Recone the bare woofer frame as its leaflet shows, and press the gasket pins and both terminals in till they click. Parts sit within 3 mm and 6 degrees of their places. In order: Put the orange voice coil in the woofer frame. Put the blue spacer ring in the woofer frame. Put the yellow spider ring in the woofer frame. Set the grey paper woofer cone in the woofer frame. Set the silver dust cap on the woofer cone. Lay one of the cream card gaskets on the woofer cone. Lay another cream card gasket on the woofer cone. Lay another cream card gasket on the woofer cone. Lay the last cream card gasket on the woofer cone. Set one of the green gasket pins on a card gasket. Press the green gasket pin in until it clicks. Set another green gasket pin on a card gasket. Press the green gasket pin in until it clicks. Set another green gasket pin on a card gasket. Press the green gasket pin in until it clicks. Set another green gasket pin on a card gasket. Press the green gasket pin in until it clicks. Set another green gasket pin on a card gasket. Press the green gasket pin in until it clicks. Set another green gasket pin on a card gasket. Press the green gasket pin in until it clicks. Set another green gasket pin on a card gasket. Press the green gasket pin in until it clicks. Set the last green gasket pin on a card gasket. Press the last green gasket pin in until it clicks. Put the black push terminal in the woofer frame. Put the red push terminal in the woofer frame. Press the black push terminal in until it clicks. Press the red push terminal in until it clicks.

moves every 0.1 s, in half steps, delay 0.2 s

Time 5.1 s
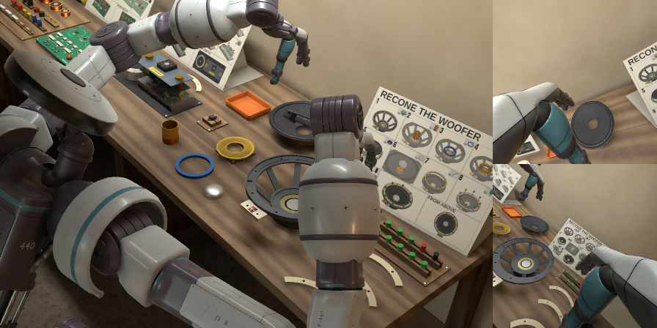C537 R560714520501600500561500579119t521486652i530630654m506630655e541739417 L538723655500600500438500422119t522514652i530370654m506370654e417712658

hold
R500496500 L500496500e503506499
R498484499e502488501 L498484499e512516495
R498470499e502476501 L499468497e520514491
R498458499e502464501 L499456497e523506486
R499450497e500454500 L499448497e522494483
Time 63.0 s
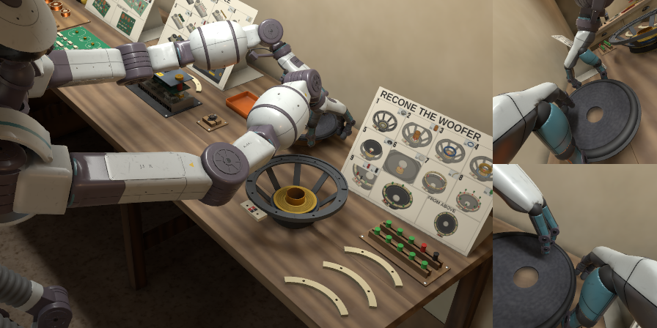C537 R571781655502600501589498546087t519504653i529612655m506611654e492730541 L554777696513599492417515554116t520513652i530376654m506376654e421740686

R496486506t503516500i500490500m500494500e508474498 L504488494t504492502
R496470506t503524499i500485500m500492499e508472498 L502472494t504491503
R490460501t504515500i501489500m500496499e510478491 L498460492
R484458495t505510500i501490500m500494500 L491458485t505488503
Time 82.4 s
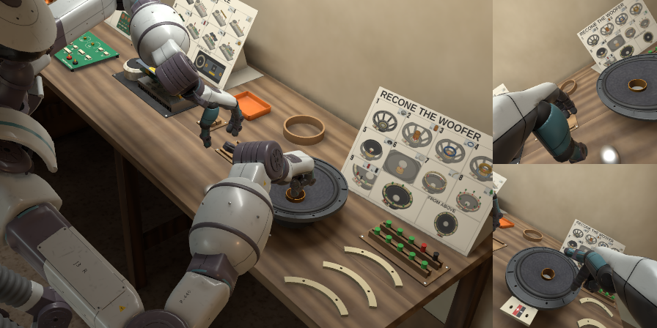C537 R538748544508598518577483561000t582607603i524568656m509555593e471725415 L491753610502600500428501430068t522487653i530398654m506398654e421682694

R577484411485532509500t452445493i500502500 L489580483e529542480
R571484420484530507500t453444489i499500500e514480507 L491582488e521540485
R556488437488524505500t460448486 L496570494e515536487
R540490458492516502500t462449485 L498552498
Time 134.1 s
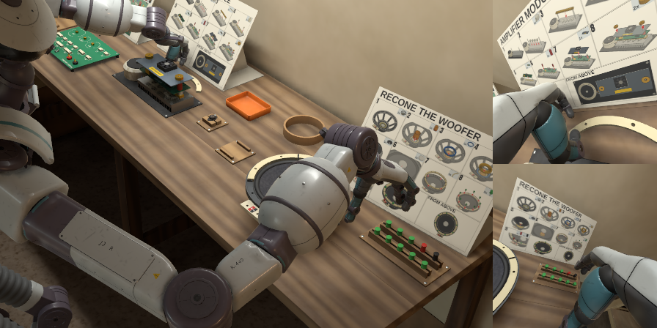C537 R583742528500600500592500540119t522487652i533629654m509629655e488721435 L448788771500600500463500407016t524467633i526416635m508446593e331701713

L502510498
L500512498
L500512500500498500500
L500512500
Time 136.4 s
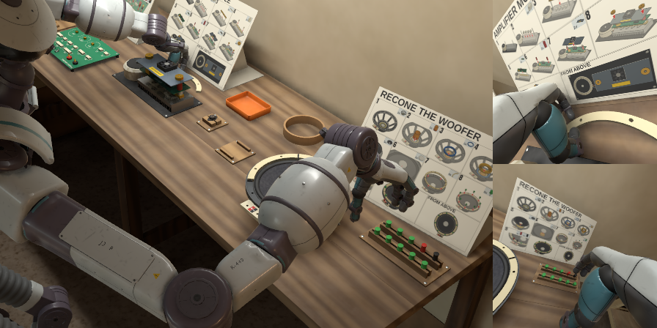C537 R583742528500600500592500540094t522503653i533615655m509618654e487721435 L448794770500600500464500407008t524462633i527423635m508446593e333702714

Rt500511500i500489500m500489500 Lt500496500i500500501
Rt500511500i500489500m500489500 Lt500499499i500501499
Rt500509500i500489500m500489500 Lt500498498i500503498m500500497
Rt500508500i500489500m500489500 Lt501496498i501505497m500501496
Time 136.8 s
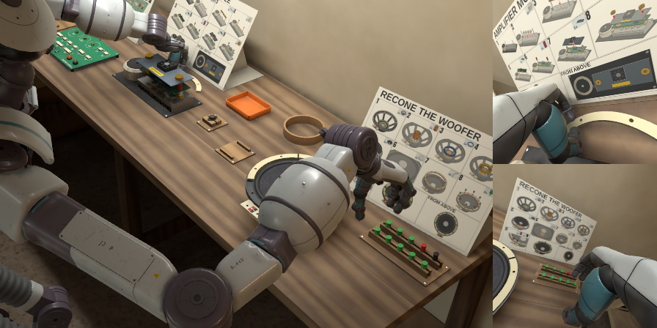C537 R583742528500600500592500540066t522516653i534601655m509604654e487721435 L448794770500600500464500407004t524461634i527427636m508446593e333702714

Rt500508500i500489500m500489500
Rt500508500i500489500m500489500 Lt501495498i501505498m500500496
Rt500509500i500494500m500489500 Lm500500496
Rt500509500i500494500m500495500 Lm500500496
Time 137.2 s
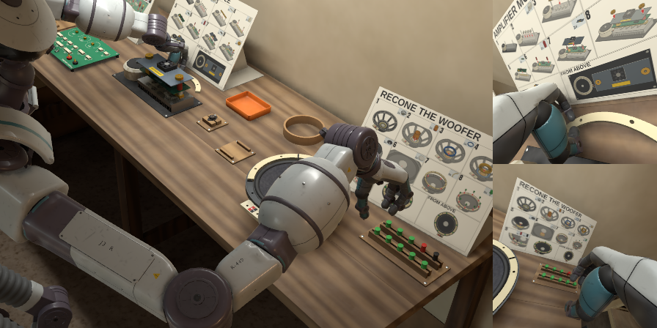C537 R583742528500600500592500540038t522528653i534586655m509589654e487721435 L448794770500600500464500407003t524460633i527427635m508446589e333702714

Rt500503500i500496500m500495500 Lm500500496
Rt500503500m500496500
Rt499500500i500498500m500499500 Lm500500496
Rt500505499i500497499m500498499
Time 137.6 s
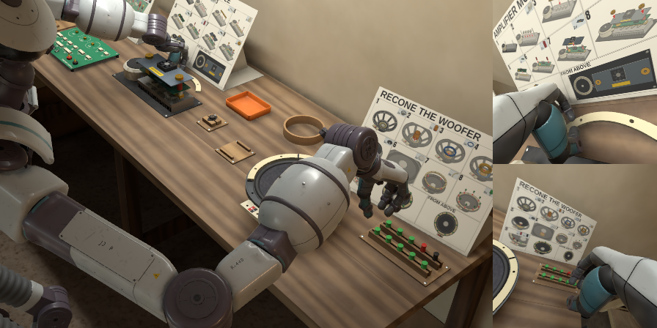C537 R583742528500600500592500540023t522537653i534579655m509581654e487721435 L448794770500600500464500407003t524460633i527427635m508446584e333702714

Rt500501500i500500499m500499500 Lm500499497
Rt500501500i500499500m500499500
Rt500503499i499498499m500498499
Rt500500501i500501500m500500501
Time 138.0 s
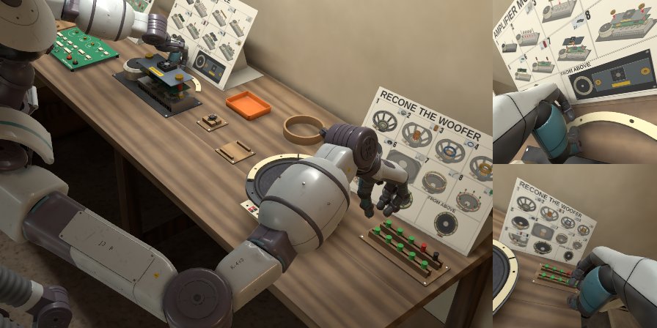C537 R583742528500600500592500540018t522539653i534576654m509577654e487721435 L448794770500600500464500407004t524460633i527427635m508445580e333702714

Rm500500501
Rt500499501
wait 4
L500498500
L500486500
L500468500
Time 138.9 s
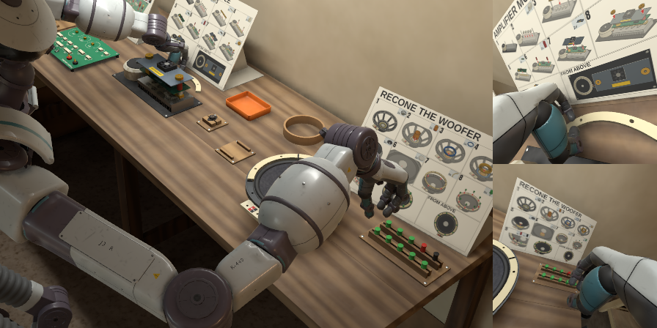C537 R583742528500600500592500540018t521539654i534577654m509577655e487721435 L448794770500600500464500407004t524460633i527427635m508445579e333702714

L500440500
L502414500
L502396496
L504388492
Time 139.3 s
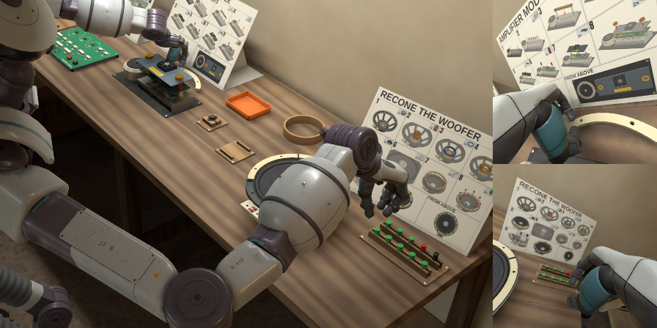C537 R583742528500600500592500540018t521539654i534577654m509577655e487721435 L448787771500600500464500407004t524460633i527427635m508445579e331701713

L511398475498506502500
L517416457498514502500
L528442432500528500500
L537466412500542500500
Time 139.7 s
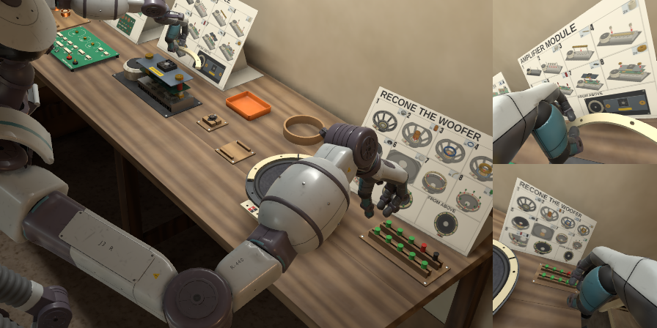C537 R583742528500600500592500540018t521539654i534577654m509577655e487721435 L449763767500600500461500408004t525460633i527427635m508445579e327699712

L544484395498550500500
L547496385498550500500
L549502379498550500500
L549502377498550500500
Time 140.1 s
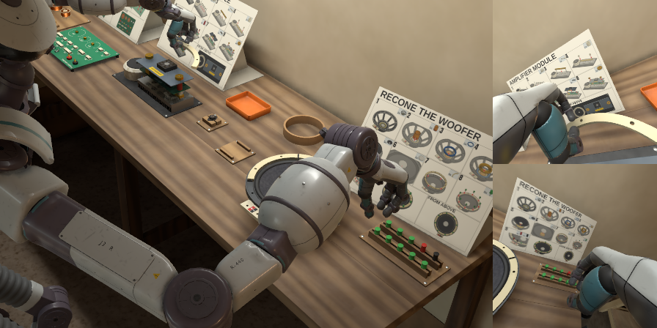C537 R583742528500600500592500540018t521539654i534577654m509577655e487721435 L456756751500600501439500421004t525460633i527427635m508445579e325699712

L549502377498552500500
L549502377496552500500
L549502377496550500500
Re500500500 L551500377496550500500e545494509
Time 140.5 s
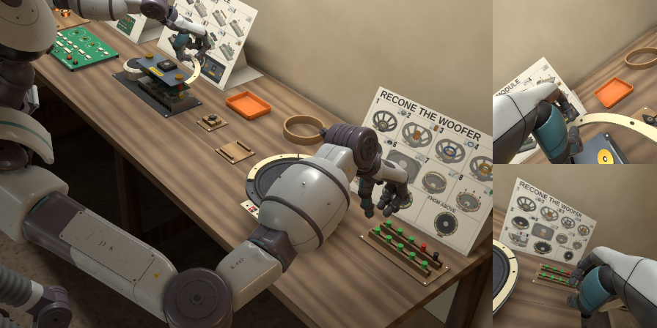C537 R583742528500600500592500540018t521539654i534577654m509577655e488721435 L466756725500600501414500448004t525460633i527427635m508445579e328699713

L551502379498552498500e551490509
L552500371498554498500
L550502371498552500500
L549502377496550500500
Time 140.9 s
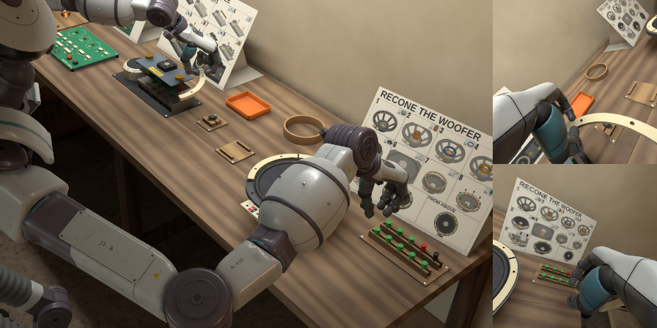C537 R583742528500600500592500540018t522539654i534577654m509577655e488721435 L476756700500600501402500482004t525460633i527427635m508445579e337698714

L549500379496550500500e584496503
L549502381498550500500e592490500
L549502379498550500500
L549502379498550500500
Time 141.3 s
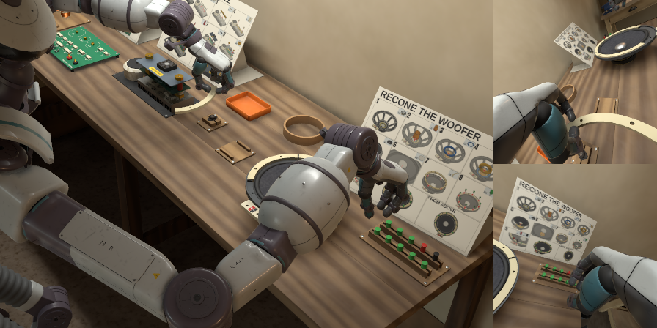C537 R583742528500600500592500540018t522539654i534577654m509577655e487720435 L486756674500600501402500519004t525460633i527427635m508445579e352698716

L551498379498550500500
L549502379498550500500e611500481
L549502379498550500500e619500473
L549500379498550500500e622504465
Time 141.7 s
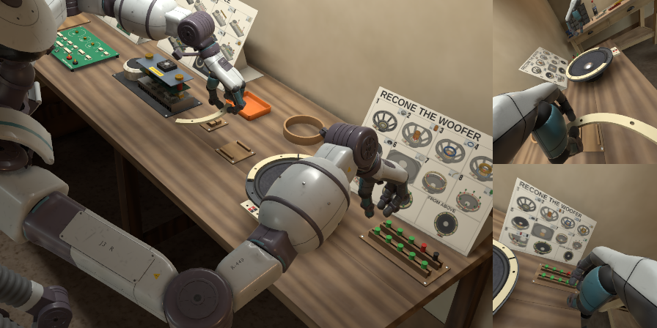C537 R583742528500600500592500540018t522539654i534577654m509577655e488721435 L497756645500600501418499557004t525460633i527427635m508445579e380697713

L549500379498550500500e620510459
L549498379498550500500e623510449
L547502379498550500500e627514438
L549502379500550500500e624514430
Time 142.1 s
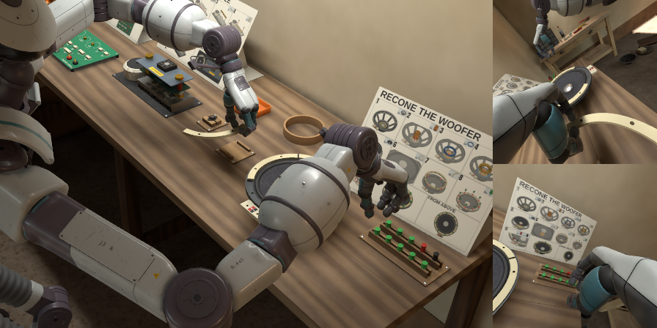C537 R583742528500600500592500540018t522539654i534577654m509577655e487720435 L506756622500600500441500580004t525460633i527427635m508445579e399697707

L549500379500550500500e620516423
L549498379500548500500e619516411
L549500379500548500500e612516403
L549500379500550498500e610514391
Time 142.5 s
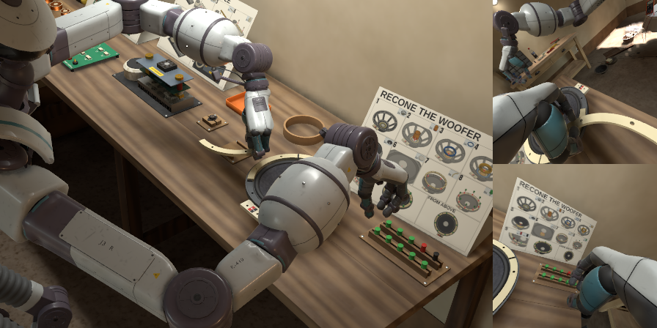C537 R583742528500600500592500540018t522539654i534577654m509577655e488721435 L516756596500600500474500597004t525460633i527427635m508445579e425700692

L547500379500550500500e607512379
L547502381500548500500e600508370
L542510395500542500500e581512379
L533518418500534498500e562512396
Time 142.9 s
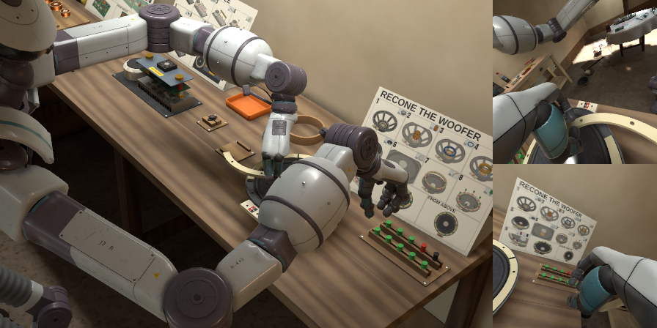C537 R583742528500600500592500540018t522539654i534577654m509577655e488721435 L526756571500600500511500599004t525460633i527427635m508445579e449703669

L519530453500520498500
L507532482
L500524498
hold
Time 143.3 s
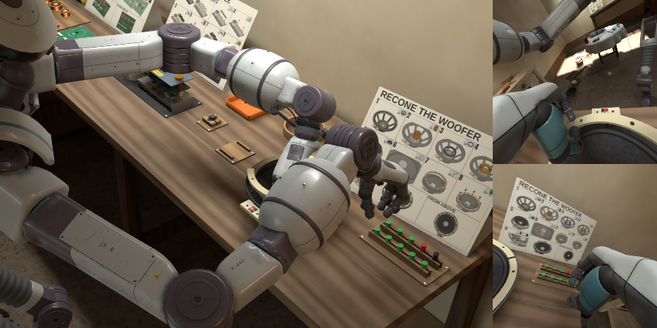C537 R584742528500600500592500540018t522539654i534577654m509577655e488721435 L533760553500600499535501594004t525460633i527427635m508445579e462707648

hold
L500500500502500500500
hold
L502500500
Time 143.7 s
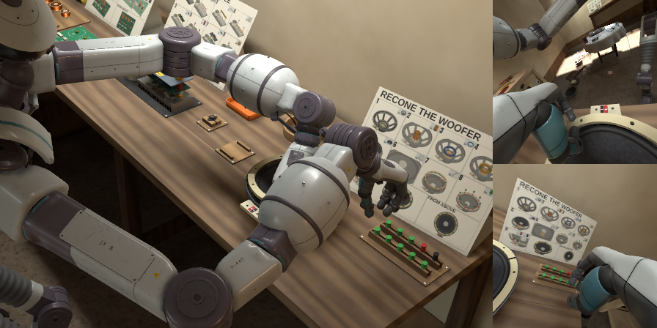C537 R583742528500600500592500540018t522539654i534577654m509577655e488721435 L533763553500600499535501594004t525460633i527427635m508445579e462708647

L502502498498498500500
L504504496498496500500
L504508496498496502500
L504510496498496502500
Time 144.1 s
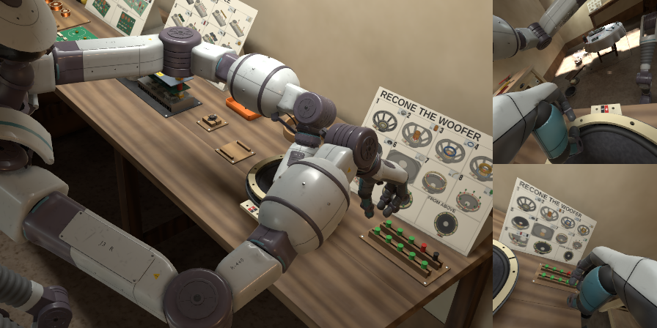C537 R583742528500600500592500540018t522539654i534577654m509577655e488721435 L533763552500600500535500594004t525460633i527427635m508445579e462708647

L502512496
L500510498
L500510500
L500512500
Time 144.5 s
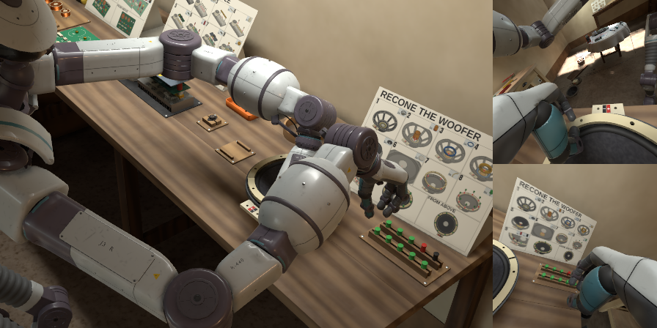C537 R583742528500600500592500540018t522539654i534577654m509577655e488721435 L534765551499600498532502595004t525460633i527427635m508445579e462710646

L500512500
hold
L500500500
hold
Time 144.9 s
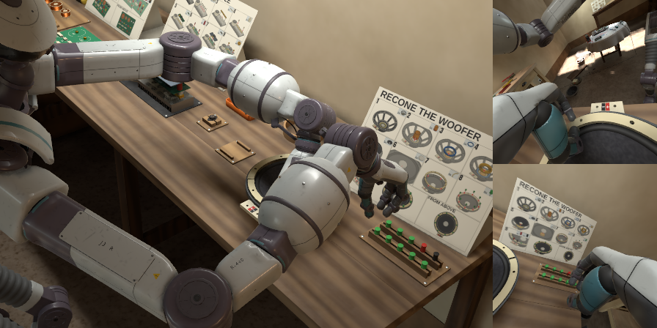C537 R583742528500600500592500540018t522539654i534577654m509577655e488721435 L534768551499600498532502595004t525460633i527427635m508445579e462712646

hold
hold
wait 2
R520506499500496500500 L496500500500502500500
R544510495502490498500 L492500500500504500500
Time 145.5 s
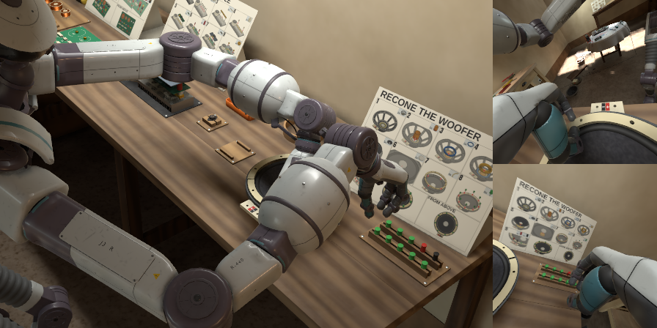C537 R583742528500600500592500540018t522539654i534577654m509577655e488721435 L534767551499600498532502595004t525460633i527427635m508445579e462712646

R568518494502486496500
R586524493502482496500 Lt501497499m500499499
R596532492504478496500 Lt500499500i500502500m500499500
R594538490504476494500 Lt500501500i500499500m500501500
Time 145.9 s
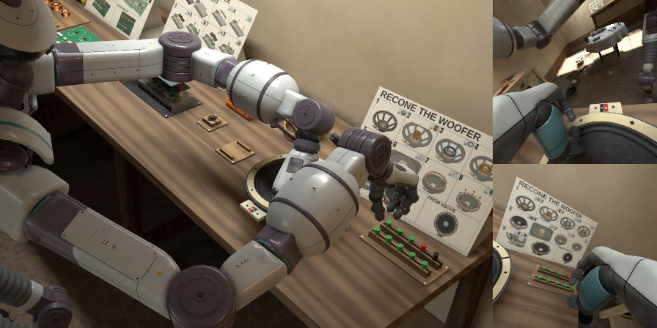C537 R594745527502600501588498547018t522539654i534577654m509577655e491722441 L533767551499600498534502594004t525460633i527427635m508445579e462712647

R580550491504478494500 L500500500m500501501
R566556494504482494500e515510543 L500498500t500501500i500498500
R548564495 L500482500
R536566496500498496500 L500462500t500503500i499497500
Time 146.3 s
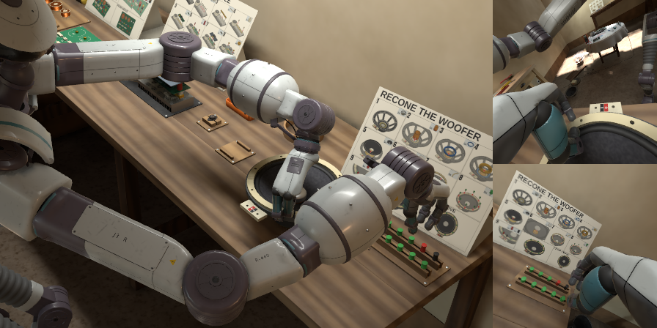C537 R611752526503600504580495559018t522539654i534577654m509577655e495724450 L533767551499600498534502594005t524462633i527427635m508445579e462712647

R522570499 L500440502t500505500i499493500m500501505
R512570499 L503430510500498500500t500504500m500501508e498460508
R506558500 L510438533496484498500t500501500m500501509
R502540500 L518462559490466501500m500500507
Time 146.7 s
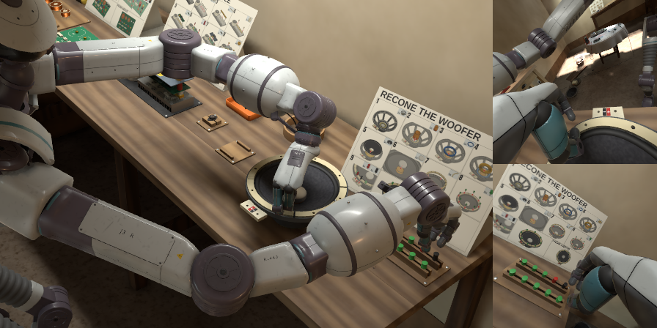C537 R619766525505600505578493562018t522539654i534577654m509577655e496727457 L533760551499600498534502594010t524464633i526423635m508446581e462709647

R500520502 L525486587484450501500i500499500m500499505
L530496604482442499500m500499503e436512600
L531500612482438499500e426512603
L531502610482438499500m500500501e425512593
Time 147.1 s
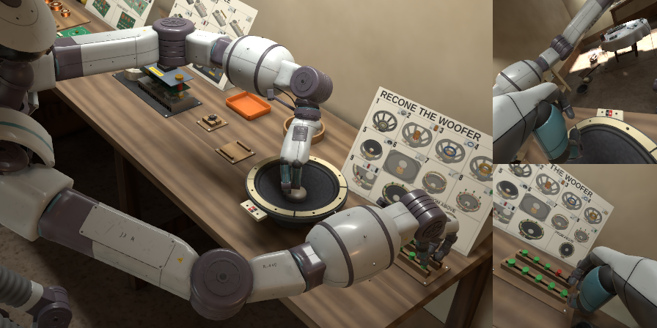C537 R620775524505600505578493562018t522539654i534577654m509577655e496731458 L537751562500600493513507599012t524465633i526419635m508446591e456706659

L531502608482438499500e423514585
L531502608482438499500e422508577
L531502608482438499500e426504569
L530502606482440497500e431496560
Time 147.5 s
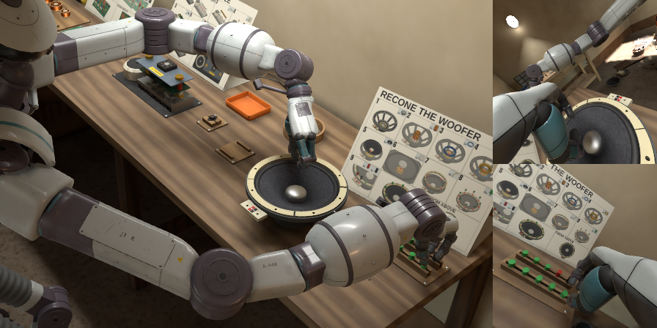C537 R620775525506600504578493562018t522539654i534577654m509577655e496731458 L544751585506598482469519593013t524465633i526418635m508446593e441708678

L528504597484444497500
L523502583486452497500
L515504557492468498500
L510510533496482498500
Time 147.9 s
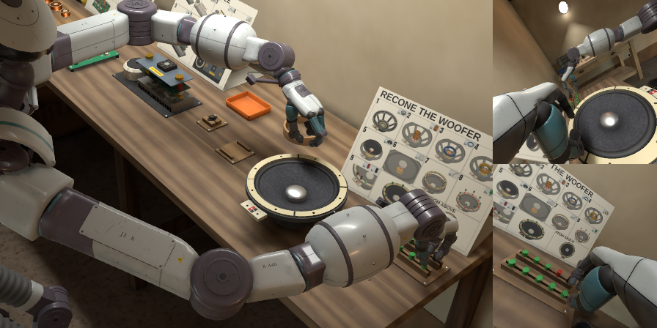C537 R620775525506600504578493562018t522539654i534577654m509577655e496731458 L551751607515595474433530568013t524465633i526418635m508446593e426707691

R500502500 L505508512498490498500
hold
L500500500
hold
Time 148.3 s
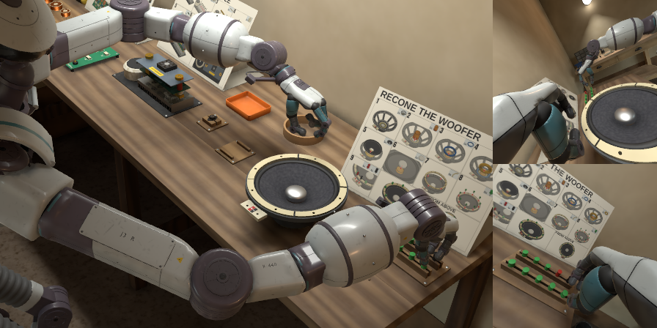C537 R620775525506600504578493562018t522539654i534577654m509577655e496731458 L553752615521594472423533554013t524465633i526418635m508446593e421707695

hold
Lt516493503i499490504m500499507
Lt544472500i500460511m498486538
Lt557450486i504430502m497434561
Lt544434468i506426484m498381534
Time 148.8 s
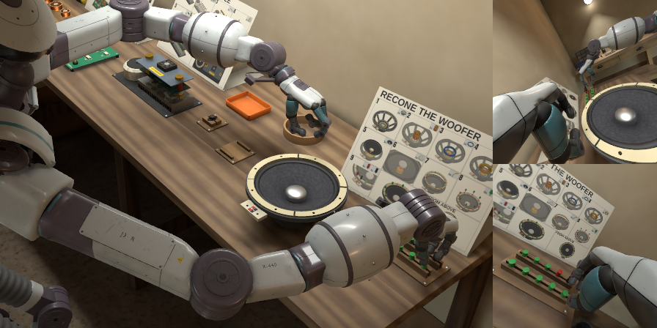C537 R620775525506600504578493562018t522539654i534577654m509577655e496731458 L553752615521594472423533554013t528464634i526416636m508446594e421707695

Lt509433458i510451479m500382492
Lt487452467i509480486
Lt484476483i506491492m501486490
Lt492496499i498508508m500510508
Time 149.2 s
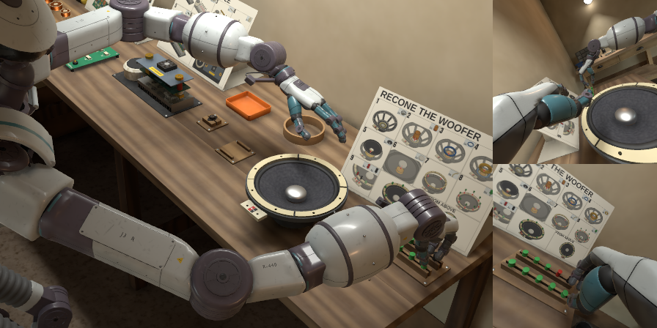C537 R620775525506600504578493562018t522539654i534577654m509577655e496731458 L553752615521594472423533554042t590396607i531334630m506334646e421707695

Lt498517511i489545529m499555525
Lt490536517i488586533m500607502
Lt475550511i494591519m502611456
Lt461555497i500567501m503569444
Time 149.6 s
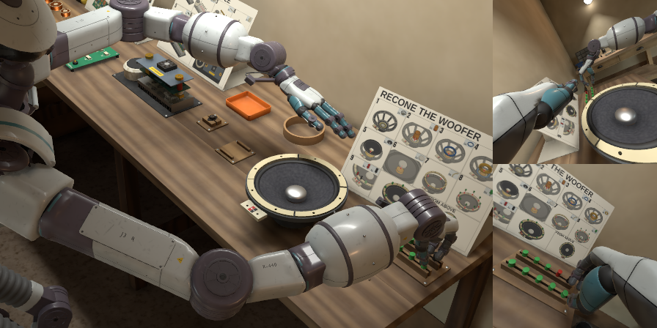C537 R620775525506600504578493562018t522539654i534577654m509577655e496731458 L553752615521594472423533554009t572382601i528354646m505352652e421707695

Lt471537493i502533495
Lt483519495i501512497m501504489
Lt490505497i501507498m500501493
R498502500 Lm500500494
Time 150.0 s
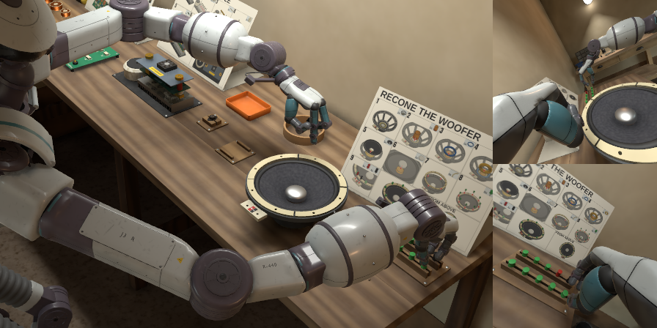C537 R620775525506600504578493562018t522539654i534577654m509577655e496731458 L553752615521594472423533554000t541439604i525433656m508445601e421707695

R492510508 Lt498502499i500502499
R487520515 Lt498501499i500503499
R489526513
R494526506 Li500501500
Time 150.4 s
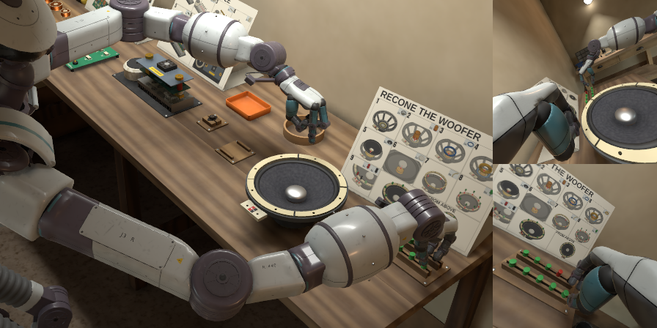C537 R619776525506600504578493562018t522539654i534577654m509577655e495732458 L553752615521594472423533554000t531445601i526439654m508445594e421707695

R500526502 Li500501500
R500526500
R500516500
hold
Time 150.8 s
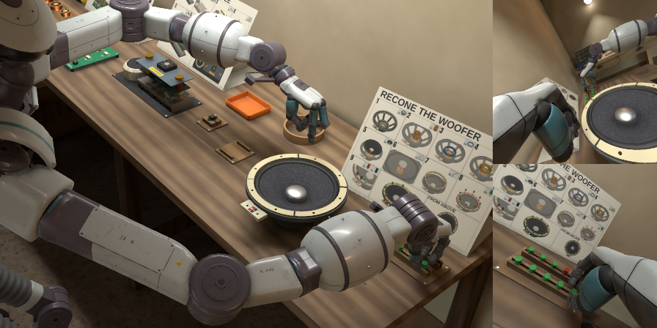C537 R618781527506600504578493562018t522539654i534577654m509577655e494735458 L553752615521594472423533554000t529445600i526440654m508445593e421707695

hold
hold
Rt500503500m500497500
Rt500506500i500496501m500494500
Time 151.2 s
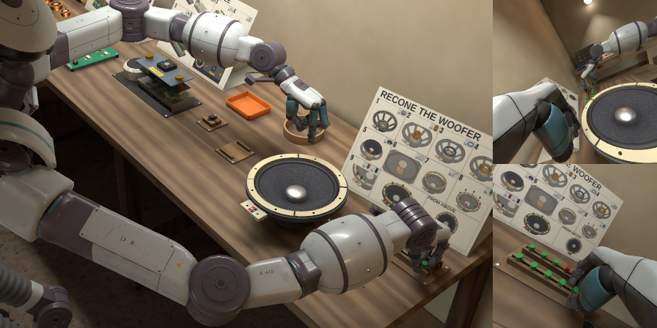C537 R618783527506600504578493562018t522539654i534577654m509577655e494736458 L553752615521594472423533554000t529445600i526440654m508445593e421707695

Rt500506499i500496500
Rt500506499i500495500m500499499
Rt500505500i500494500
Rt500499500
